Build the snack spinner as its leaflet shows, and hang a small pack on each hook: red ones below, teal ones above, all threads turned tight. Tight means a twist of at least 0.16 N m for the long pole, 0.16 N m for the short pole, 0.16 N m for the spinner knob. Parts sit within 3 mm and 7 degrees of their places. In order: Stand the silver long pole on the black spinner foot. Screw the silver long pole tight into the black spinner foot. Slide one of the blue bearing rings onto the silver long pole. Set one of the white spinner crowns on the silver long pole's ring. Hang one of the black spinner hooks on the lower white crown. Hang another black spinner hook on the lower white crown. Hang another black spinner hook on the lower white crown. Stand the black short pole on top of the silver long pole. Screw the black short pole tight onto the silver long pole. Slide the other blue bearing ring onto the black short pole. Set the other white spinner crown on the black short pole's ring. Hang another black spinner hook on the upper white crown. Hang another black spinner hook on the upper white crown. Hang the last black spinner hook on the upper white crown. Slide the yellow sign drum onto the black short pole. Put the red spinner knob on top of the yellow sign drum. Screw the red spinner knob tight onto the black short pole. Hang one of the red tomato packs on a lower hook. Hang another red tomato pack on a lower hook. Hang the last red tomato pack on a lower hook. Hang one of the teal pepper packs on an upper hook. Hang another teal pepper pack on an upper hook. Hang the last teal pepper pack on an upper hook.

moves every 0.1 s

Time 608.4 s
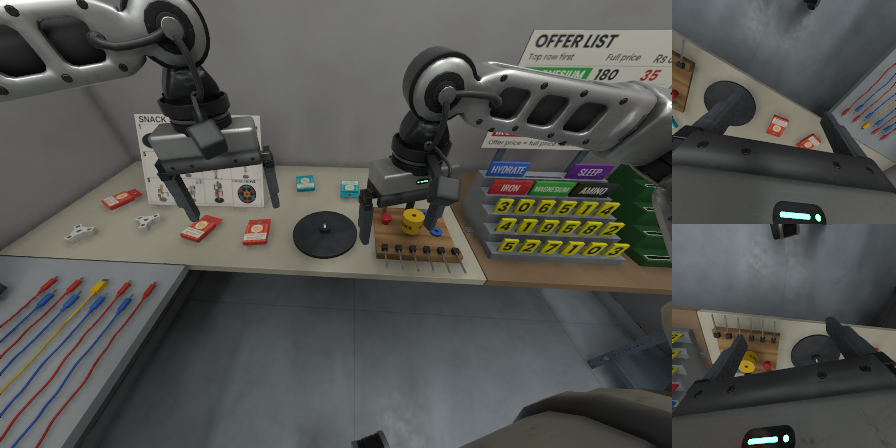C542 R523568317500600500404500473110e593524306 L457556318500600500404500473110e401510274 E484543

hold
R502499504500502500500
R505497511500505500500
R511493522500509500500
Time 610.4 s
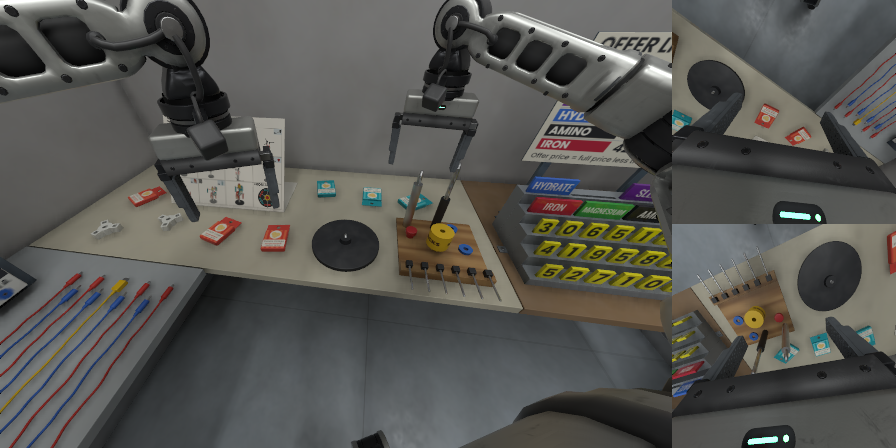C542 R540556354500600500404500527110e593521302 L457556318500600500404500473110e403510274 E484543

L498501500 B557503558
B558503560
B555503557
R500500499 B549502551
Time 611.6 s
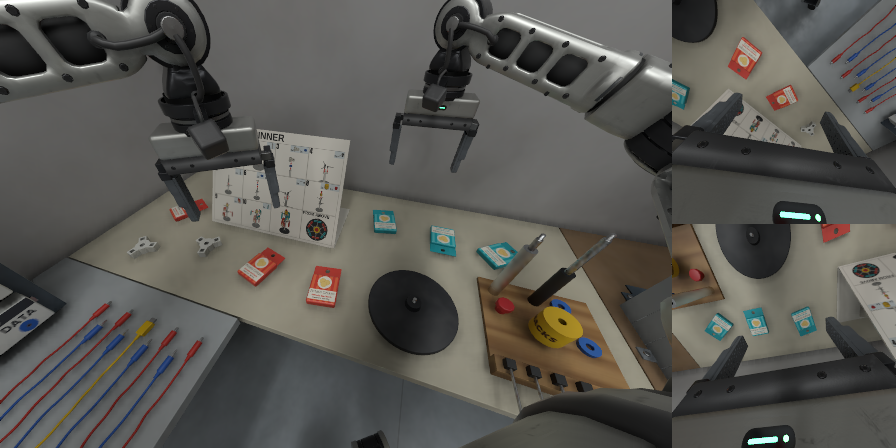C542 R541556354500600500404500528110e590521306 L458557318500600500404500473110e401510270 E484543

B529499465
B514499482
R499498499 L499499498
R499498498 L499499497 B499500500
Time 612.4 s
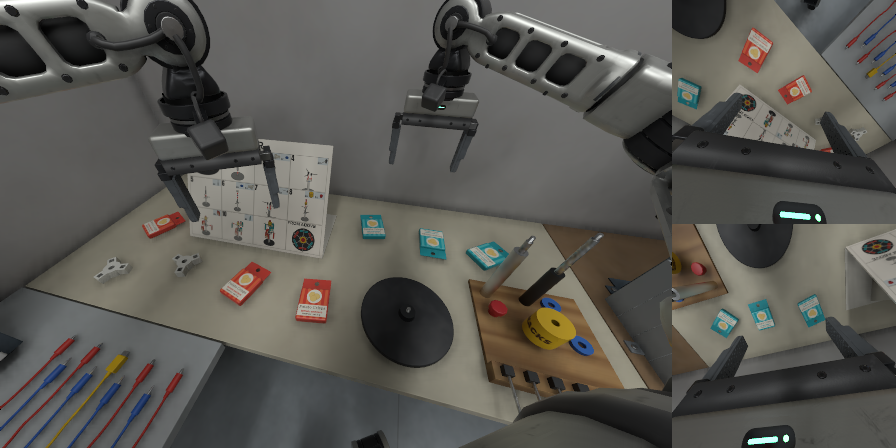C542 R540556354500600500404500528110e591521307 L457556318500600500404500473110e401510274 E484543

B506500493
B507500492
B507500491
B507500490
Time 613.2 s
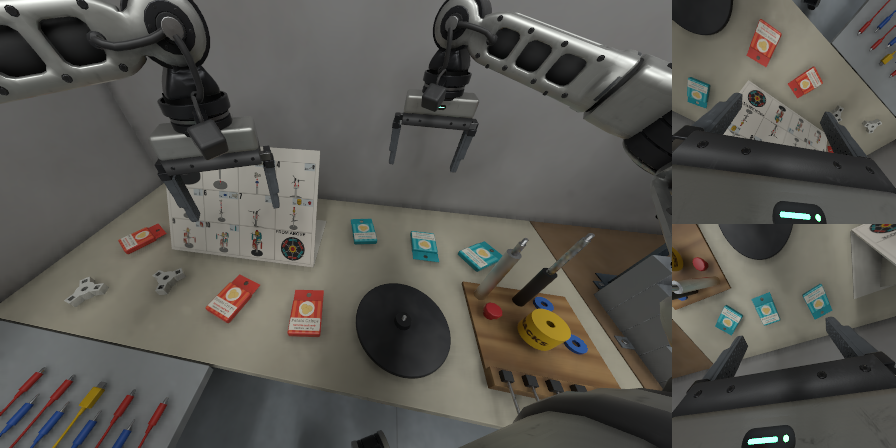C542 R540556354500600500404500528110e591521307 L457556318500600500404500473110e401510273 E484543

B510500487
B510500487
B510500487
B510500487
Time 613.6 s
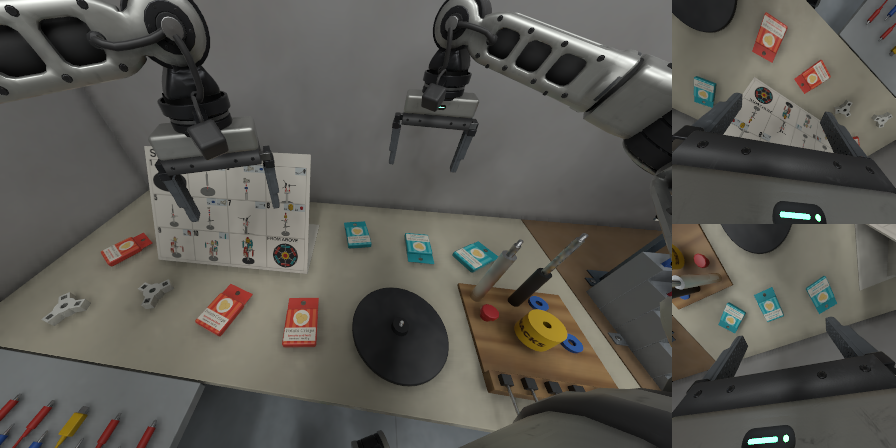C542 R540556354500600500404500528110e591521307 L457556318500600500404500473110e401510273 E484543

B510500486
B511499486
B511499487
B510500488
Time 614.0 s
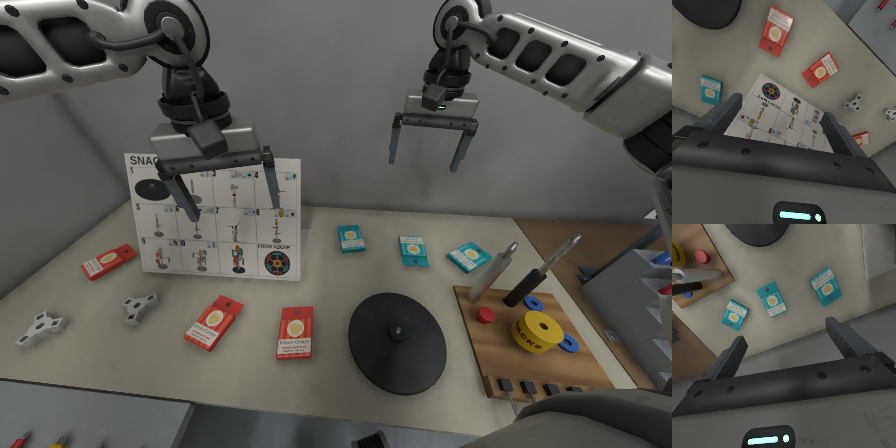C542 R540556354500600500404500528110e590521307 L457556318500600500404500473110e401510273 E484543

B509500488
B509500488
R500500500 B509500488
B509500489
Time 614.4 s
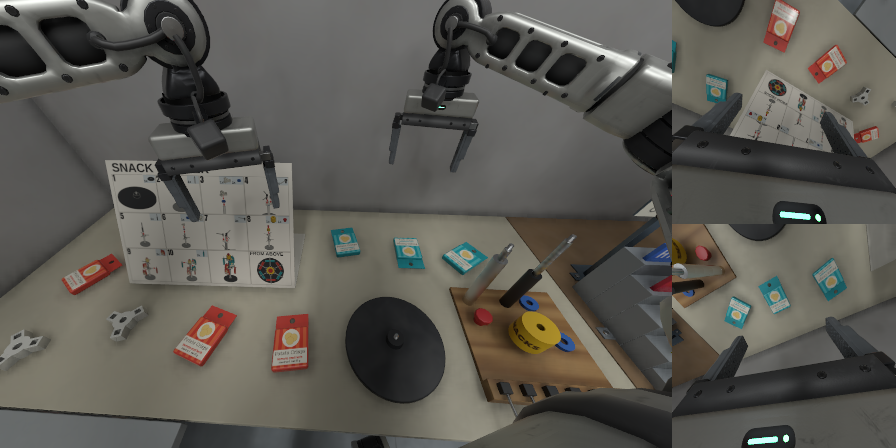C542 R540556354500600500404500528110e591521307 L457556318500600500404500473110e401510273 E484543

B508500490
B507500491
B506500492
B505500493
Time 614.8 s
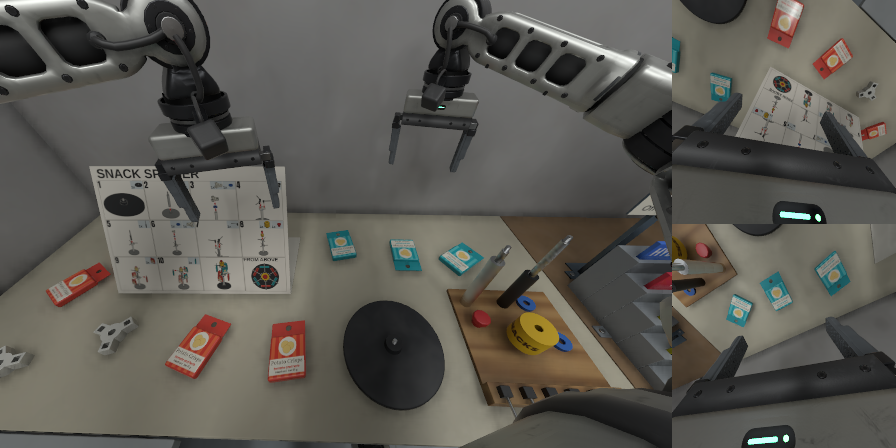C542 R540556354500600500404500528110e591521307 L457556318500600500404500473110e401510274 E484543

B505500494
B504500495
B503500496
B502500497
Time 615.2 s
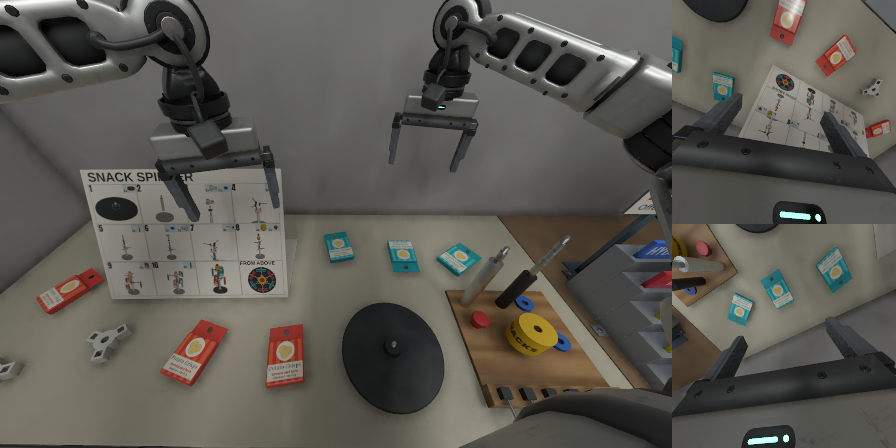C542 R540556354500600500404500528110e591521307 L457556318500600500404500473110e401510274 E484543

hold
hold
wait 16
B499500498
B496500490
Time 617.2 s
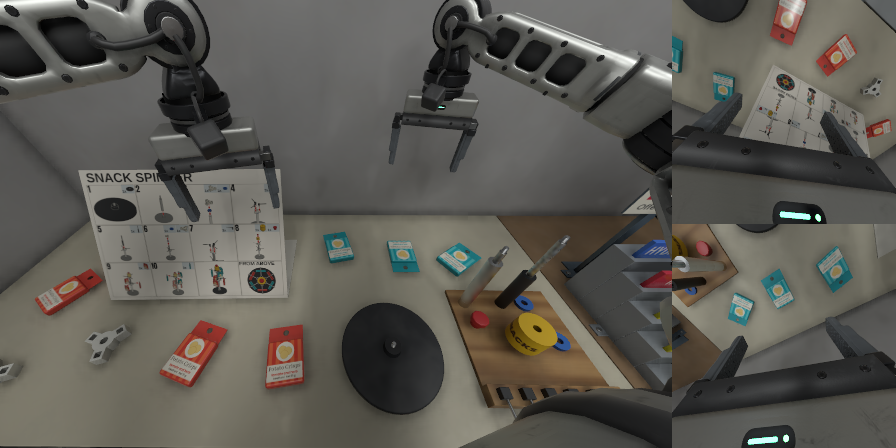C542 R540556354500600500404500528110e591521307 L457556318500600500404500473110e401510274 E484543

B490500478
B484501464
R502499498 L502499499 B479501451
R502499499 B475501441
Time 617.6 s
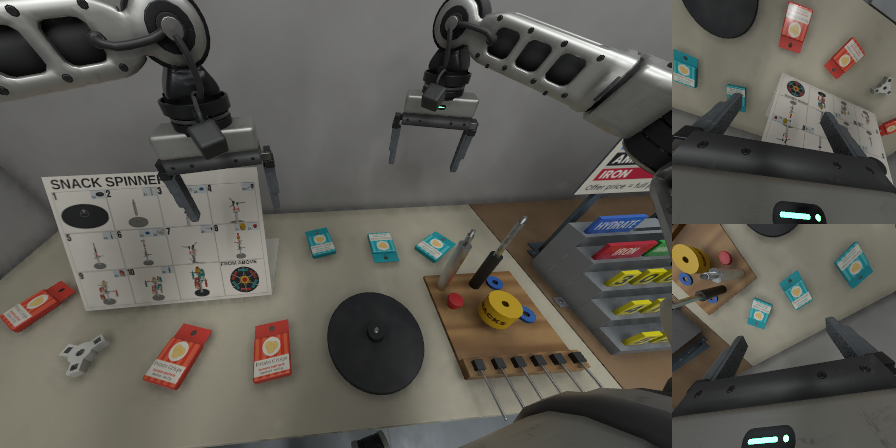C542 R541556354500600500404500528110e591521307 L458556318500600500404500473110e401510274 E484543

B471501434
R501500499 B469502430
B469502429
L500500500 B471502431
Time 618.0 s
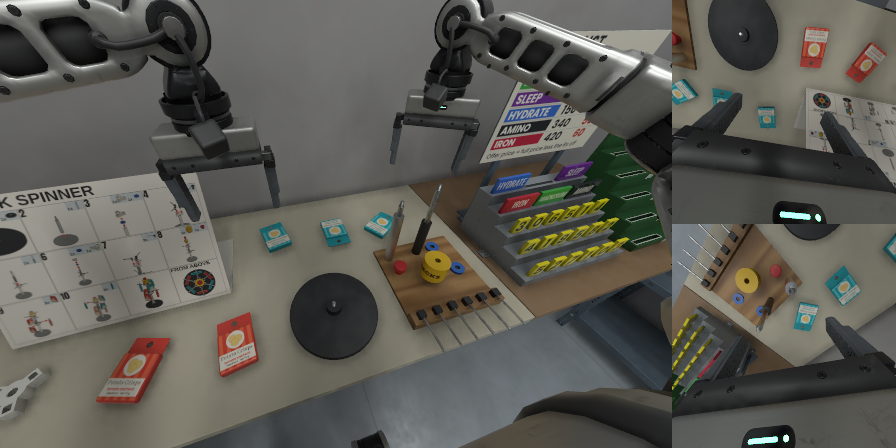C542 R541556354500600500404500528110e591521307 L458556318500600500404500473110e401510275 E484543

B473502435
B475502442
B479501452
R499500501 B485501464
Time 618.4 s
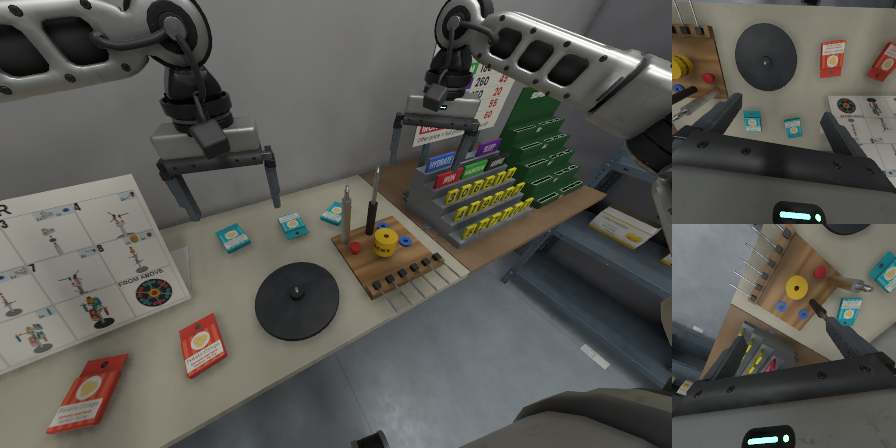C542 R541556354500600500404500527110e591522307 L458556319500600500404500473110e401510275 E484543

B491500477
R498501501 L498501501
R498500500 L498500500
R498500501
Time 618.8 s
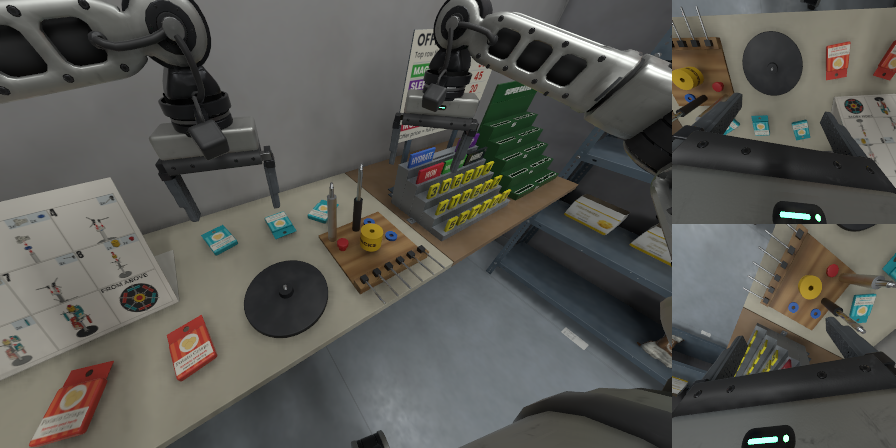C542 R540556354500600500404500527110e591521307 L457556318500600500404500473110e401510274 E484543

hold
hold
hold
hold
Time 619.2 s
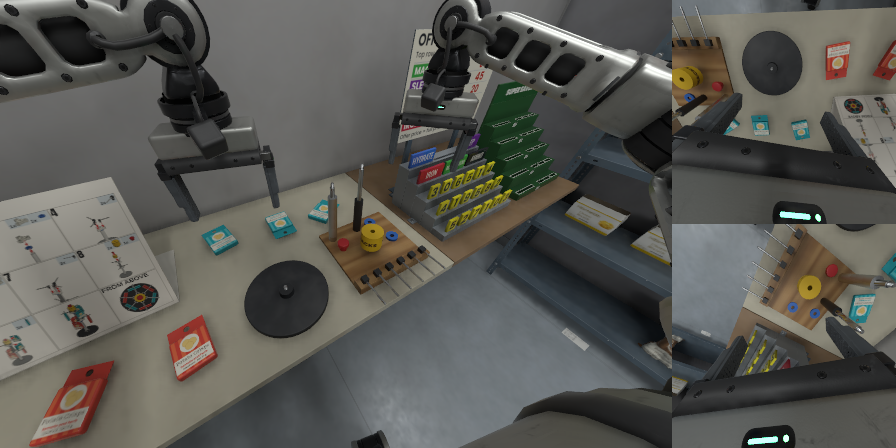C542 R540556354500600500404500527110e591521307 L457556318500600500404500473110e401510274 E484543

R491502502500499500460 L495503497499499500500
R481505504500499500460 L488506492498497499500
R465510508500498500460 L477511486496495498500
R452513512500497500464 L468515481494493498500
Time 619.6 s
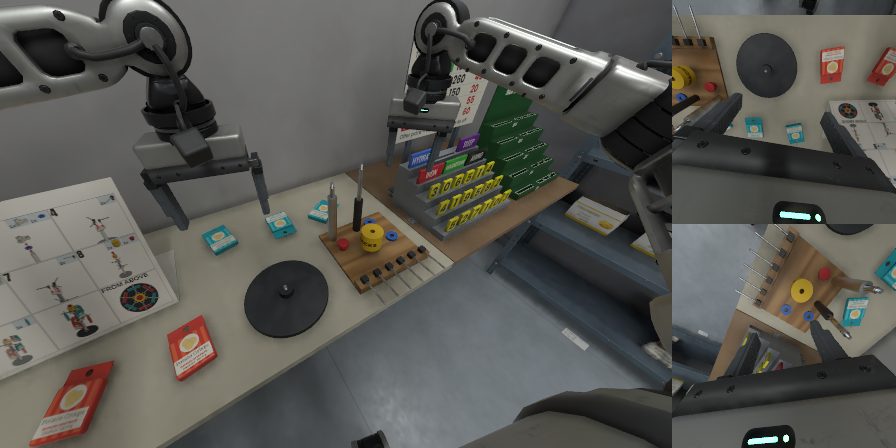C542 R532559357500600500403500526070e584522311 L452559315502600497405500469110e395512271 E484543

R444515514500496500500 L462517478493492498500
R442516514500496500500 L461518477493491497500
R444515513500497500500 L461519476493491497500
R448514512501497501500 L461519476493491497500e475512468
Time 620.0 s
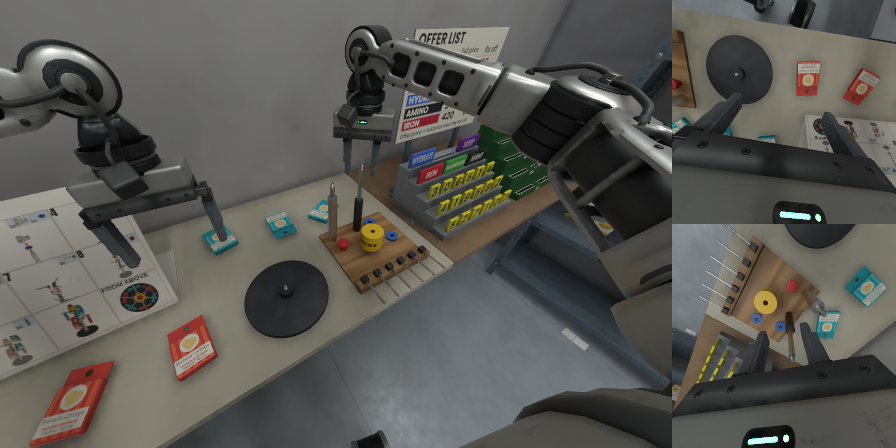C542 R507565362501600499402501520044e562523319 L435567305507599487410501456110e382519259 E484543

R461511509501497501500 L461518476493491497500e478510467
R476507506 L461517476493491496500
R489503503 L462518476493491496500
L462518477493491496500
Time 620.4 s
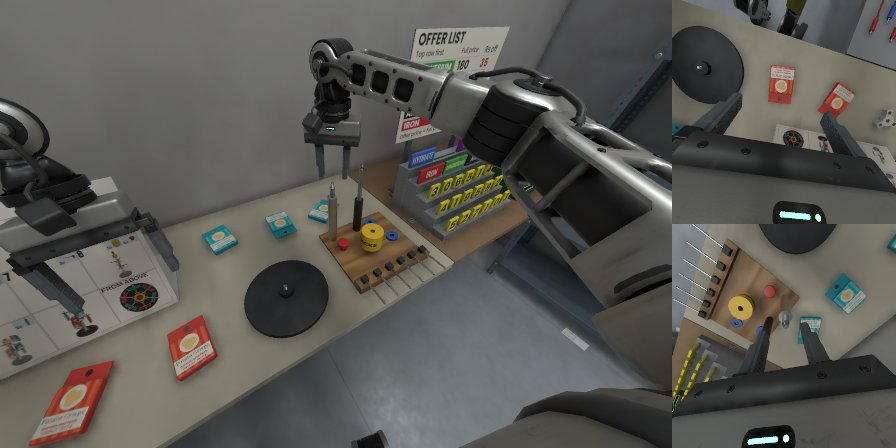C542 R495569365500600500402500518044e550524320 L417575294515596478417501444110e373525243 E484543

L461518477493491496500
L461518477494491496500
L463517479495491496500
L467515481495492496500
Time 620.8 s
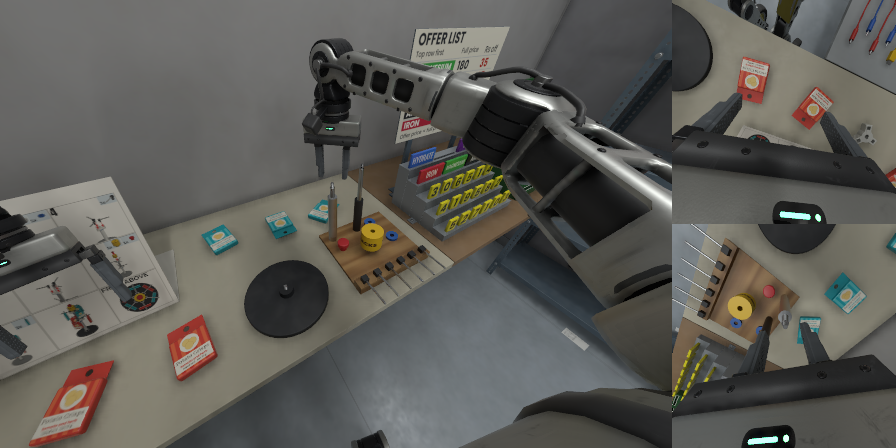C542 R495569365500600500402500518044e550524320 L400583284525593473426500433110e369529229 E484543

L476511485496495497500
L485507491498497498500
L493504496
hold
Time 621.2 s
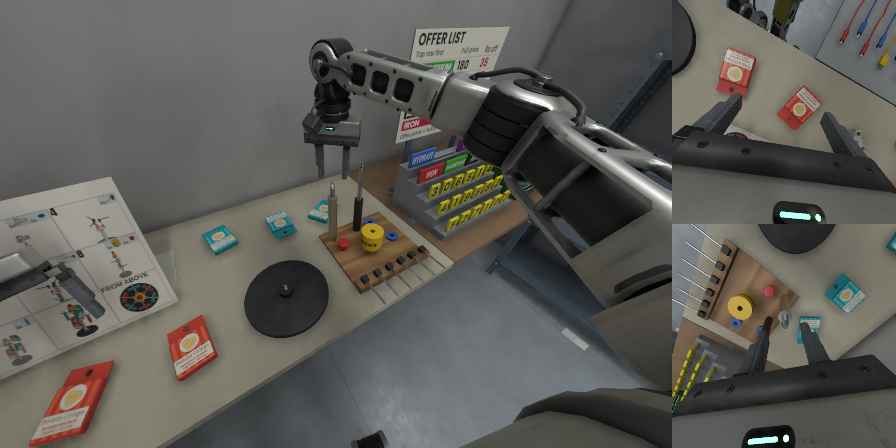C542 R495569365500600500402500518044e550524320 L393587280531591471430501429110e368531224 E484543

hold
hold
hold
R500504500
R499509500
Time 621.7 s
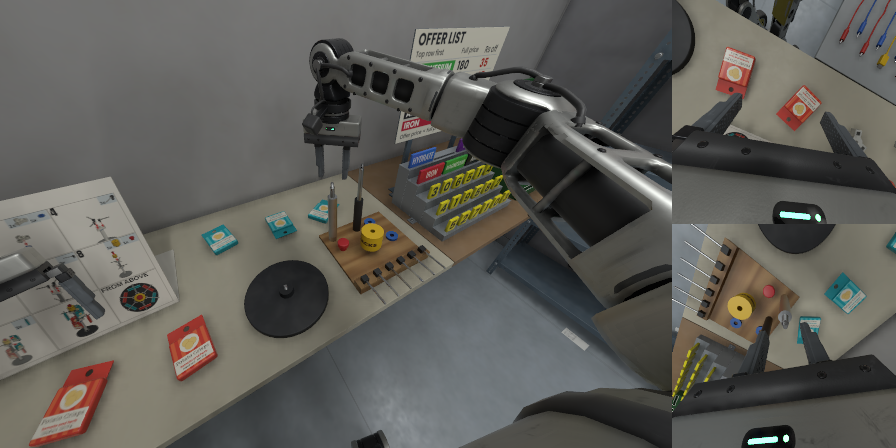C542 R495569365500600500402500518044e550524320 L393587280530591471430500429110e368531224 E484543

R499517501
R499524501
R500528500500499499500
R500528500
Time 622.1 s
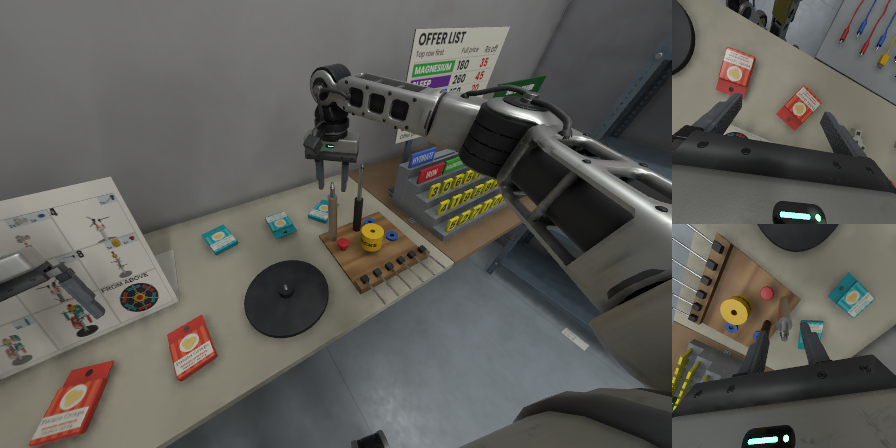C542 R494579366500600500402500517044e550529320 L393587280530591471430500429110e368531224 E484543

R499528500
R499526500
R499519500
R500510500
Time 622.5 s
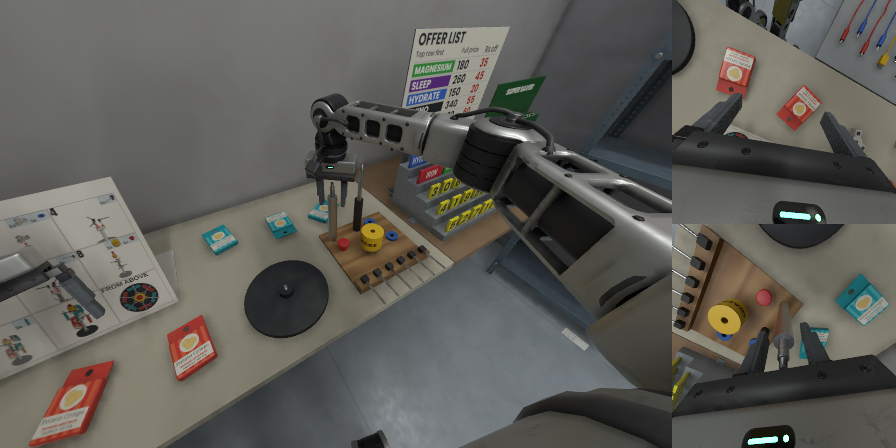C542 R494590365501600500401501517044e550534320 L393587280530591471430500429110e368531224 E484543

R500503500
hold
R500500500500500500460
R500500500500500500460
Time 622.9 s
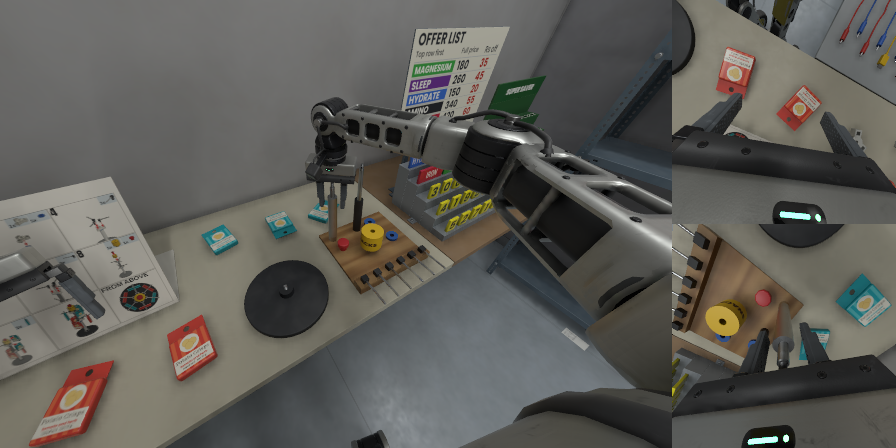C542 R494591366501600500401501517030e550535320 L393587280530591471430500429110e368531224 E484543

R500500500500500500470
hold
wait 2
R500494500
R499488498500498500500
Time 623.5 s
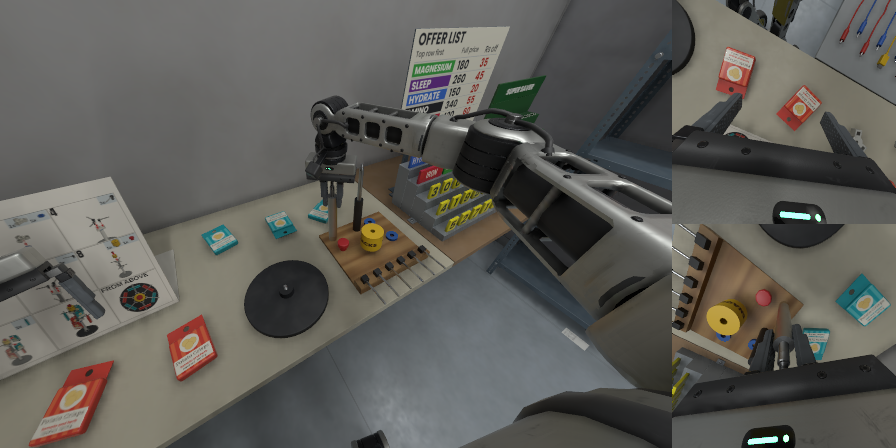C542 R494589365501600500401501517025e550534320 L393587280530591471430500429110e368531224 E484543

R492483488500490500500
R483482476500480500500
R472485463499468501500
R465488453500460501500
